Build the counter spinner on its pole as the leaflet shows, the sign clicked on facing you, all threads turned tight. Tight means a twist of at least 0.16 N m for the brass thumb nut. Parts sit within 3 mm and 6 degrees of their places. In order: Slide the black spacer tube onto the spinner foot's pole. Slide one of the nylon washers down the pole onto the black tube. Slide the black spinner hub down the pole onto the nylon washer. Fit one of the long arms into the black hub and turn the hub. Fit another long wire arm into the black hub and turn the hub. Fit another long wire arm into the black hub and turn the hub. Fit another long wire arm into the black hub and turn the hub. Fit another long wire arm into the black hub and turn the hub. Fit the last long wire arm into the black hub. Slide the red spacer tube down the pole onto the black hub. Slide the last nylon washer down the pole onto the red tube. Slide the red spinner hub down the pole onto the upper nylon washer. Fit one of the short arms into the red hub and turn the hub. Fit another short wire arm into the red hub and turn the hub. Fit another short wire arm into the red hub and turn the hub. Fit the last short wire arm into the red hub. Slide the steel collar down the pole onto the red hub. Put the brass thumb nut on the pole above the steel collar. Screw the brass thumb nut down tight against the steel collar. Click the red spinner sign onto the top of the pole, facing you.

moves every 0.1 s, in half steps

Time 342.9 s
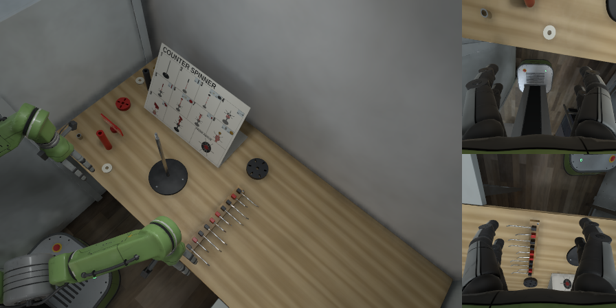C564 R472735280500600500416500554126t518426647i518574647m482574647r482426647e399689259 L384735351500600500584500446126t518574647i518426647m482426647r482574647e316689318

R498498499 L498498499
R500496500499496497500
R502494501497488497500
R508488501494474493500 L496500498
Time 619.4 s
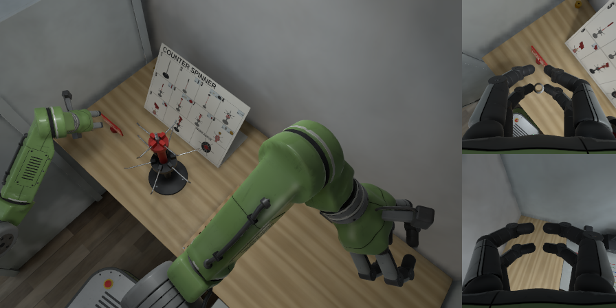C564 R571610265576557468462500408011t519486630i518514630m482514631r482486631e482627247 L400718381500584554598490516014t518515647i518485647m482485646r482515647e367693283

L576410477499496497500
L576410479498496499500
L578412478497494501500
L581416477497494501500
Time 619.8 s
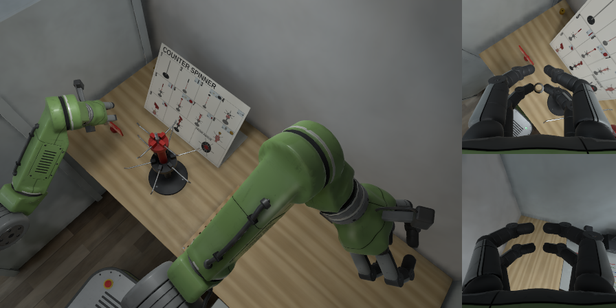C564 R571610265576557468462500408011t519486630i518514630m482514631r482486631e482627247 L417700376498585553597490520014t518515647i518485647m482485647r482515647e377684289

L583420476497492503500
L587424473497490503500m500507498
L590434470496488505500m500507497r500493498
L593444467495486507500
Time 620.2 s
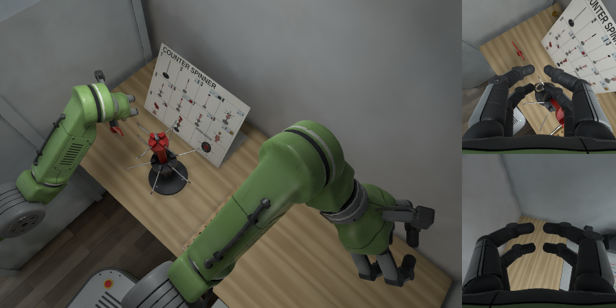C564 R571610265576557468462500408011t519486630i518514630m482514631r482486631e482627247 L435685371492586551596493527014t518515647i518485647m482485647r482515647e392670294

L588458465494484509500
L576472466495486507500
L554486473496490505500
L531494482498494504500
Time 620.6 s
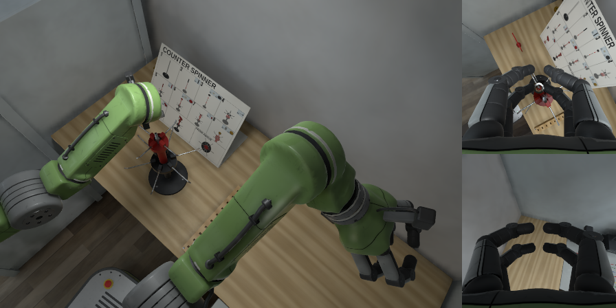C564 R571610265576557468462500408011t519486630i518514630m482514631r482486631e482627247 L451678365483587547593499536014t518515647i518485647m482485647r482516647e406657295

L510498491500496500500
Lr500492498
L494498498
hold
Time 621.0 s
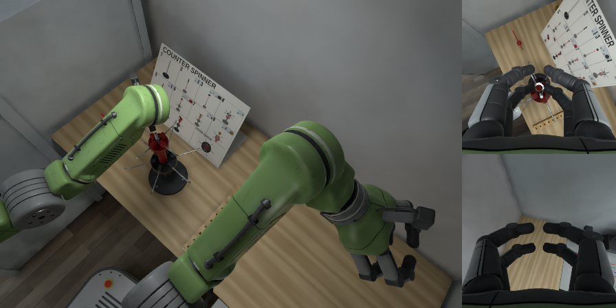C564 R571610265576557468462500408011t519486630i518514630m482514631r482486631e481627247 L454678363481587546592500539014t518515647i518485647m482485647r482515647e407656295

hold
Lr500492497
L500500496
L505500489
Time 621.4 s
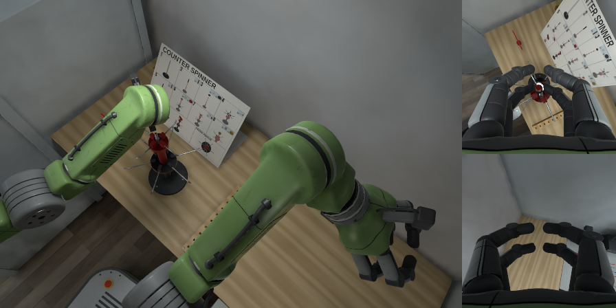C564 R571610265576557468462500408011t519486630i518514630m482514631r482486631e482627247 L454678363481587546592500538014t518515647i518485647m482485647r482515647e407656295

L510502480
L514502476r500492497
L513506479
L507510488
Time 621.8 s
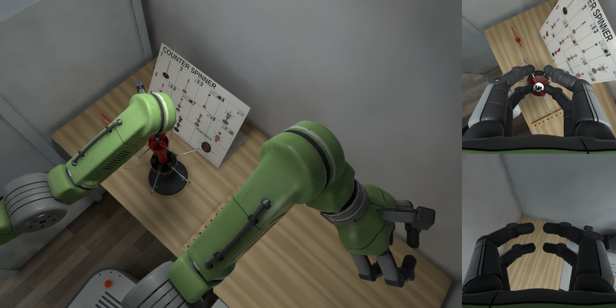C564 R571610265576557468462500408011t519486630i518514630m482514631r482486631e481627247 L458679359481587546592500538014t518515647i518485647m482485647r482515647e409656293

L500516494m500508497
L497520497
L496524498
L496528500
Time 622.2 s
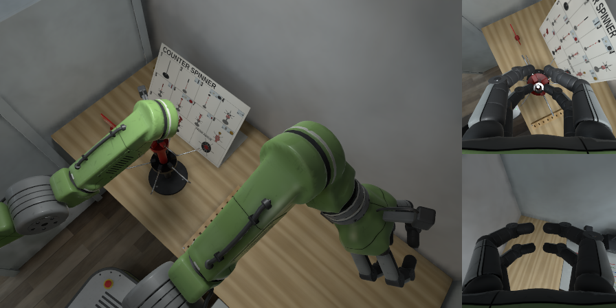C564 R571610265576557468462500408011t519486630i518514630m482514631r482486631e482627247 L458684358481587546592500539014t518515647i518485647m482485647r482515647e409659293

L496528498500506500500
L496524498500516500500
L498518499498526499500
L498512499499532497500m500509498
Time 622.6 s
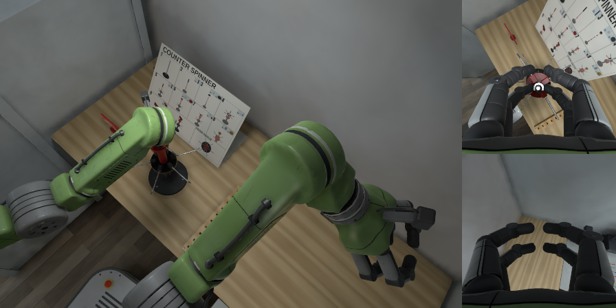C564 R571610265576557468462500408011t519486630i518514630m482514631r482486631e482627247 L459689358486587547596500528014t518515647i518485647m482485647r482515647e406664291

L498508499501536498500m500509497r500492496
L496506498500536500500
L498506499500536500500
L500506500500538500500
